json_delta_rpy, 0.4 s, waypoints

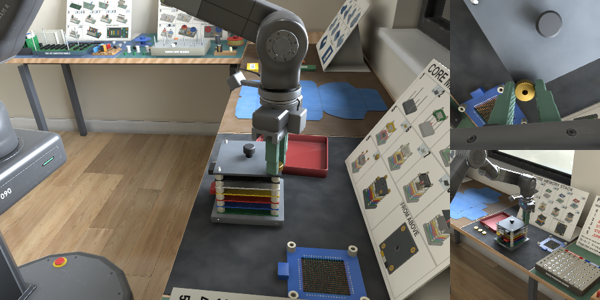R 712 45 882, -1 0 -100, 25 97 0, 23. Base. Camera 789 -516 1241, -26 83 -50, 96 27 -4

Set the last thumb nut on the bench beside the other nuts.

{"arm": {"position": {"x": 1.0, "y": 0.3, "z": 0.1}, "rotation": {"roll": 0.0, "pitch": -0.2, "yaw": 55.5}, "grip": 0.13}, "base": {"forward": 0.1, "left": 0.0, "turn_left": 0.0}}
